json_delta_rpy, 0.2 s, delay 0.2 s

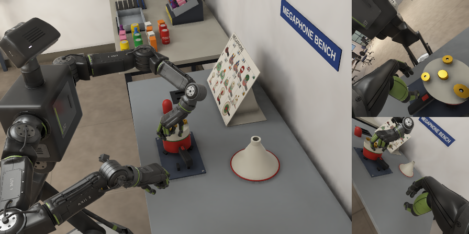R 448 -223 202, 15 15 -98, 70 68 21, 19, tips 15 30 124, 24 64 125, 6 64 125, -10 40 66, -21 39 59. L 450 128 134, -1 -3 -100, 96 26 -2, 47, tips 16 -14 124, 24 -76 125, 6 -77 125, -10 -40 66, -21 -39 60. Base. Camera 683 -1133 1163, -13 80 -59, 99 10 -8

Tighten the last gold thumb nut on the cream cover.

{"left": {"position": {"x": 15.7, "y": 0.1, "z": -15.3}, "rotation": {"roll": -1.3, "pitch": 0.4, "yaw": 3.0}, "grip": 0.47, "thumb": {"thumb_x": -0.5, "thumb_y": -1.2, "thumb_z": 0.0}}}
